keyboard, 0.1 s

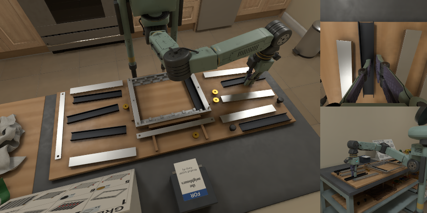R 406 637 565, 0 100 1, 24 1 -97, 12. Base. Camera 1556, -1 84 55, 100 1 0

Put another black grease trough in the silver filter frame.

> x12
